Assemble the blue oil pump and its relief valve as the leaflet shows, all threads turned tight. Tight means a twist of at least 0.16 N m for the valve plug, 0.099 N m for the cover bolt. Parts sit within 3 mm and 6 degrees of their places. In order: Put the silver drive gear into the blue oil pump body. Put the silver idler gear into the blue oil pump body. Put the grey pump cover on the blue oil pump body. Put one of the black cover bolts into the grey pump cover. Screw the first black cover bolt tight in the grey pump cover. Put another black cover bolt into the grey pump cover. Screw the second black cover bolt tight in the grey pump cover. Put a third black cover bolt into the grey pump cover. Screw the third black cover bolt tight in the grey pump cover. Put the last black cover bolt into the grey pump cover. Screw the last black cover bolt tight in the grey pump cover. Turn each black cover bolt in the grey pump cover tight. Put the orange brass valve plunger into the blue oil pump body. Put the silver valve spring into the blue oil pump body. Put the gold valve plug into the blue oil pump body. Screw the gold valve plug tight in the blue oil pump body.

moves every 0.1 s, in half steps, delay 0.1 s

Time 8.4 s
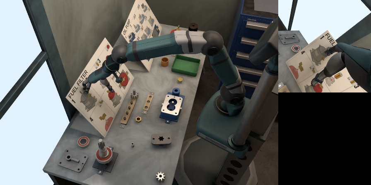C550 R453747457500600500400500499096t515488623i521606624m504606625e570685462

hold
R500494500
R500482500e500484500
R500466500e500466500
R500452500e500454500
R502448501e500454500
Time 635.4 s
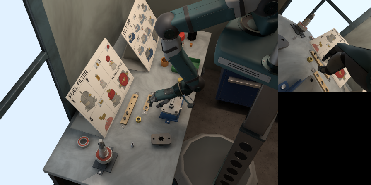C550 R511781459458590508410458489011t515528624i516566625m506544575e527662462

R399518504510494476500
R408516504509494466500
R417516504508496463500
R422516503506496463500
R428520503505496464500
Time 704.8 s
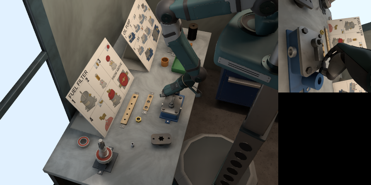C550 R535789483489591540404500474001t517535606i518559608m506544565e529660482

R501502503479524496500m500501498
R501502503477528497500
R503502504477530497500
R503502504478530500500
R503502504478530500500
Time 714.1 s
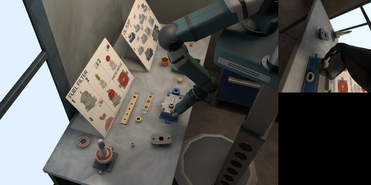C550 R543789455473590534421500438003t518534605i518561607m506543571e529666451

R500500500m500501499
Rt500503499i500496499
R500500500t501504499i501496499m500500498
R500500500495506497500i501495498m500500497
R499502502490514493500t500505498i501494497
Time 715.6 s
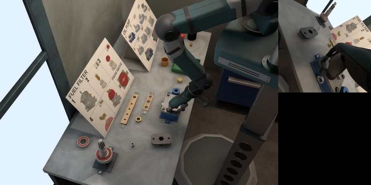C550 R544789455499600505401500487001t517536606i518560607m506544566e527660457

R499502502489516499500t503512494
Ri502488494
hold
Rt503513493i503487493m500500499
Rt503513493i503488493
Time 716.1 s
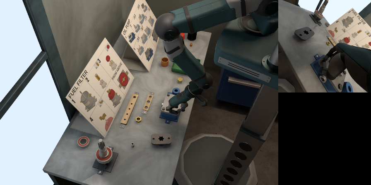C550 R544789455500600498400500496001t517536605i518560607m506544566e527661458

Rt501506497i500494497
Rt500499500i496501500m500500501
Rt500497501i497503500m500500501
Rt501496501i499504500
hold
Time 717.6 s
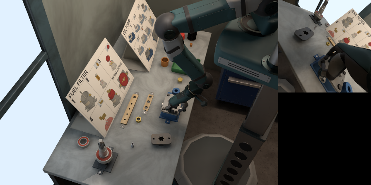C550 R544788455500600499400500496008t518530606i518564607m506543574e527660458

R513460531511498513500
R518478548519496519500
R522496558527494523500
R524508562530496525500
R523512559531498523500
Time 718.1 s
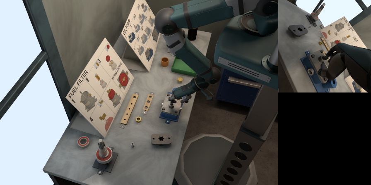C550 R547781467484597515402485492008t518530606i518564607m506543574e528665471

R522518554529500517500
R518522548527502514500
R512524533520502510500
R506526514
R501520503
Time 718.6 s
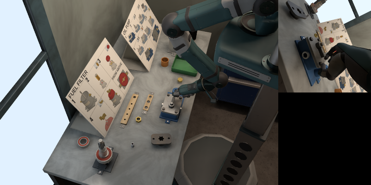C550 R550786478473590533404476488008t518530606i518564607m506543574e535676481

hold
hold
R502504501i500500501
R504506502
hold
hold
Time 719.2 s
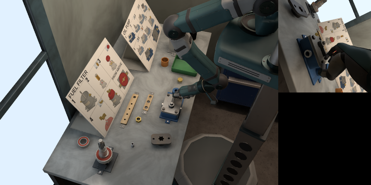C550 R551788478473590534404476489008t518530606i518565608m506543574e537679481

hold
Rt500505500i500495500
hold
R499504502
Ri501495500
Ri501495499
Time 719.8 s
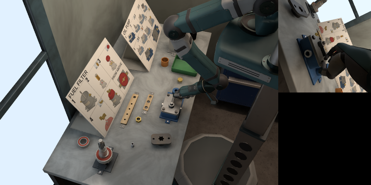C550 R551788478473590534404475489003t518535606i518563608m506543574e537679481

Rt500497500i501495499
Ri500499500
Rt501503498i501495498m500500499
Rt501512494i502488493m500500497
Rt502518490i504482489m500500497
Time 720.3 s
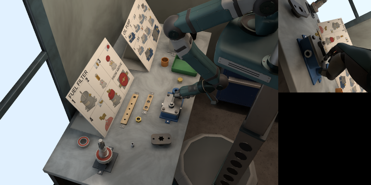C550 R551788478473590534404475489001t518536605i518559608m506543573e537679481

Rt502518489i504481487m500500497
Ri504480487m500500497
Rt502518489m500500497
Ri504480486m500500497
Rm500500497
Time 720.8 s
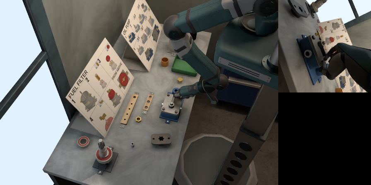C550 R551788478473590534404475489000t518537605i519560608m507543568e537679481

hold
Rm500500497
R499506502495504497500
R498506504486512497500
R498506504479520498500m500501499
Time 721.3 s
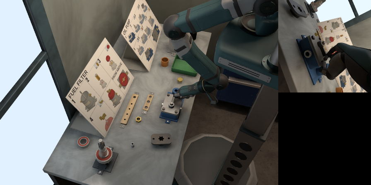C550 R551788477474591532404475491000t518537605i519560608m507543564e536679481

R500506504473524500500
R500506504470528500500
R499506506470528500500t503519488i503481489m500501499
R493502505471528503500i502488494
R494502503472528506500i502488493
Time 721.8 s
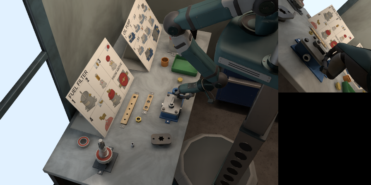C550 R552789477478597513405476521000t517540604i520550604m507545563e537677485

R495502506473528509500t503518490i502487492
R495502506474528511500i503486491
R493502505473528513500t504519489
R493504505473528513500i503485490
R495504506475526514500t504520488
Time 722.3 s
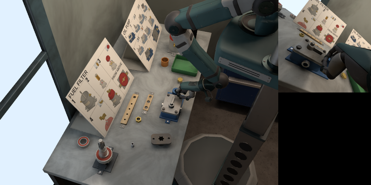C550 R552788477471596497415476546000t517540604i520549605m507545562e538678487

R493504505479522514500i503485489
R494506503486514511500t504521487
hold
Ri503484488
hold
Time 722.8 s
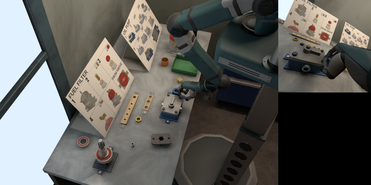C550 R552788477463592490424476560000t517540605i520549606m507545562e540681488

hold
R497500501
hold
R497502501t505521486i504484487
hold
R500500500
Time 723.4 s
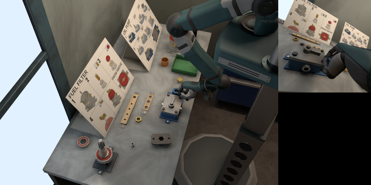C550 R552788477463592490424476560000t517541605i520549606m507545562e540681488

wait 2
Rt504520486i504484487
Rt504519486i504486487
Rt503510492i503494493m500500502
Rt501496499i500508499m500497506
Rt501486501i499517502m500500507
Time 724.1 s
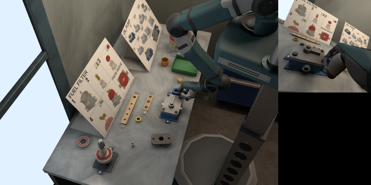C550 R552788476463592490424476560000t516541604i520550605m507545564e540681488

Rt500485503i498516503m500500505
Rt500490501i499510502m500500506
Ri499502501
Rt501500500
Rt500501500i500499500
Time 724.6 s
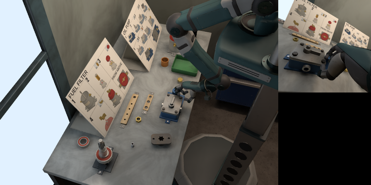C550 R552788476463592490424476560013t517527606i518567608m507543573e540681488

hold
R499496502t500501500
R495482502i500499500
R487468500499498497500
R477470493501488489500i500499500
R468478483504478479500t500501501i500499500
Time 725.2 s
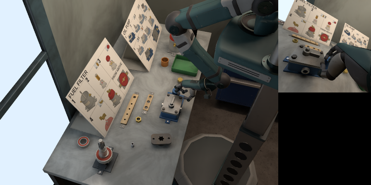C550 R550784476464593489423477559010t517529606i518565608m507543574e536675488

R465486477504474475500
R464490474504474475500t500501500
R464492474504472475500
R462492474505472473500
R462494474505472473500
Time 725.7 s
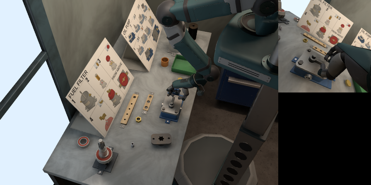C550 R542781471488598488408493539009t517530606i518564608m507543574e527657478

R463494472506472476500
R463494472506474476500
R461494471506474476500
R461498471507474474500
R465506473506474476500
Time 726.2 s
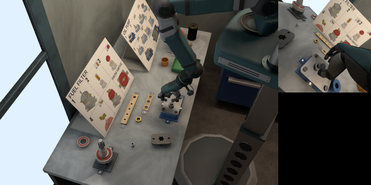C550 R534780464512599493402513516009t517530606i518564608m507543574e524641468

R473522479503480481500
R482536486502488488500
R492538494
R499530497
hold
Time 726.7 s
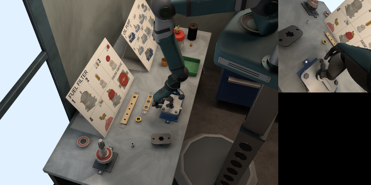C550 R529786460525597498403525504009t517530606i518564608m507543574e524642465

R500504500
hold
hold
R498502499
R499504497
R499504497
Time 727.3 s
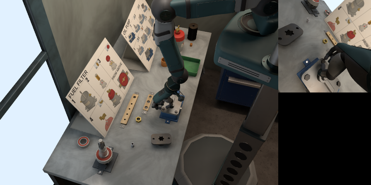C550 R529788460524597498403524504009t518530606i518564608m507543574e524644464

hold
hold
Rt500504500i501495500
hold
Rt500504500i500495500
Ri500495500
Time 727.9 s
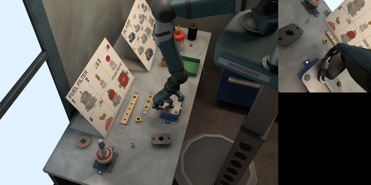C550 R529789460524597498403524504004t518533606i518560608m507543574e524645464

Rt500502500i500500499
Rt499499500i500499499
Rt500505497i501492496m500500499
Rt501513492i503484491m500500497
Rt502518488i504480486m500500497
Rm500500497
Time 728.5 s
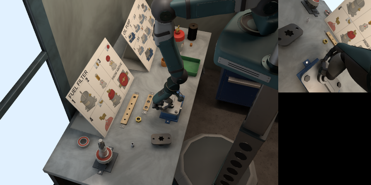C550 R529789460524597498403524504001t518535606i519559608m507543571e524645464

Rt502520487i504479486m500500497
Rm500500497
Rm500500497
Rm500500497
hold
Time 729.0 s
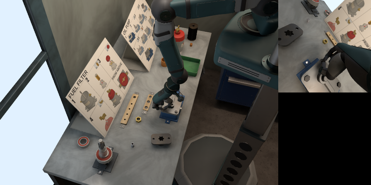C550 R529789460524597498403524504001t518535606i519559608m507543567e524645464

R503502499497506501500m500500497
R503502499493518501500
R504502502490528502500
R504502502487532503500m500501499
R504502502486536502500
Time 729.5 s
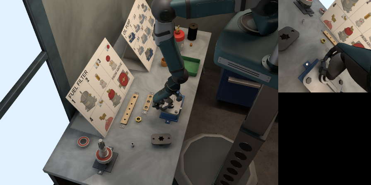C550 R529789460522597488405524518001t518535607i518559608m507544563e524646465

R504502500485536503500
R504502500486536506500
R506502501486536506500
R506502501485536508500
R506502501485536508500
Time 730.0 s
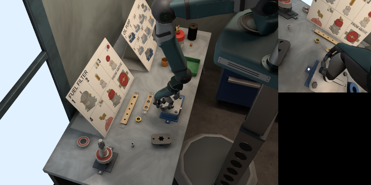C550 R528789460510595470413523544001t517535607i518559608m507544563e524648467

R506504501484536510500
R506504501484536510500
R507504499483534511500
R507504499482532513500
R507504499484530514500
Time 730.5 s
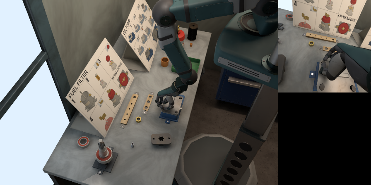C550 R528789459490589456427523564002t516534607i519559608m507544563e525654468

R507504499485526512500
R505504498488518510500
hold
Rt506521485i504479486m500501500
hold
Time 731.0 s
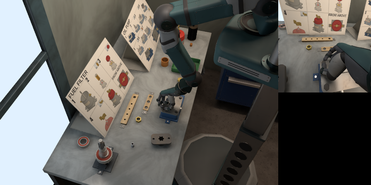C550 R528788459478584451434524571003t515534607i519559608m507545563e526658468

hold
R501500498500500500500
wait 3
Rt505514492i502486493
Rt501502499i500497499
Rt500498500i500501500
Rt499496500i499504500
Rt500494501i499505500m500499502
Rt501496500i498505500m500499505
Rt502499499m500498507
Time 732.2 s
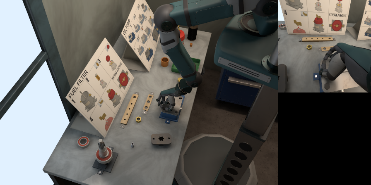C550 R528788459478584451434524571008t515531607i519562608m507545563e526658468

Ri499503500m500499507
Rm500500506
Rt501500500
hold
hold
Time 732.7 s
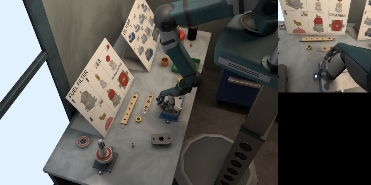C550 R528788459478584451434524571010t517530607i517566607m507544574e526658468

R500494500i499500500
R502480501501498498500
R503468499505492498500i500499500
R501466498513480500500i500498500
R499470497518472500500
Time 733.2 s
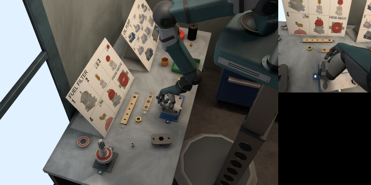C550 R529784459480586453431522569010t517529607i517565608m507544574e525654468

R497472496521470499500
R496472495521468499500
R497472496521468499500
R499472497520470501500
R499476497517474502500
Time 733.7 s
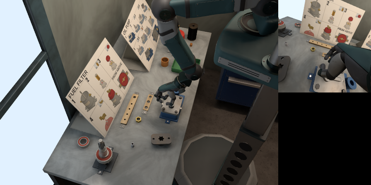C550 R528776459492594467413510549009t517529607i518564608m507544574e524644467

R499484497512482499500
R499492497505490498500
hold
hold
R504502497505490503500t500501500i500499500
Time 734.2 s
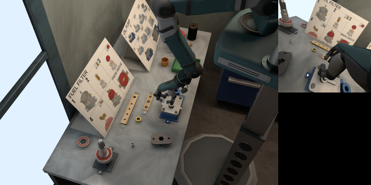C550 R529774459495596472409508541009t517529607i518564608m507544574e524641466

R508506497513480505500t500502499i500498499
R512508495518472505500t500500499i500499500
R513510493519470503500t500503499i500497499m500500499
R513510493521470504500t500500501i500500501m499500501
R512510495521470504500t500500501
